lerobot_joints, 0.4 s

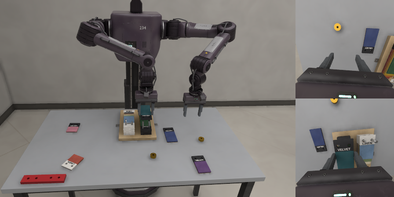R joints 97 3 -114 93 -66 5 1, 414 39 969, 0 0 -100, -1 -100 0, 57. L joints 101 61 -124 111 -66 -3 -43, 413 294 952, -1 0 -100, -1 -100 0, 70. Torso joints 837. Base. Camera 1356 -55 1553, -88 10 -47, 9 100 3
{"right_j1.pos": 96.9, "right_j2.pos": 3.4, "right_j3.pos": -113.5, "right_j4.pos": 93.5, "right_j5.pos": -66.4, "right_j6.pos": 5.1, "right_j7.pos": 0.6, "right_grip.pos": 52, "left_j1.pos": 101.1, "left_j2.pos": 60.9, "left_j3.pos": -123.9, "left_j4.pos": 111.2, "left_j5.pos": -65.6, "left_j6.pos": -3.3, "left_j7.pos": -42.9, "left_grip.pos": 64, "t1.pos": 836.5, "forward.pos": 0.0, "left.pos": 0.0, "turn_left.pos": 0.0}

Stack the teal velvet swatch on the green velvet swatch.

{"right_j1.pos": 96.0, "right_j2.pos": 3.2, "right_j3.pos": -114.1, "right_j4.pos": 93.1, "right_j5.pos": -65.8, "right_j6.pos": 4.4, "right_j7.pos": 0.5, "right_grip.pos": 43, "left_j1.pos": 101.1, "left_j2.pos": 60.9, "left_j3.pos": -123.9, "left_j4.pos": 111.2, "left_j5.pos": -65.6, "left_j6.pos": -3.3, "left_j7.pos": -42.9, "left_grip.pos": 64, "t1.pos": 836.5, "forward.pos": 0.0, "left.pos": 0.0, "turn_left.pos": 0.0}
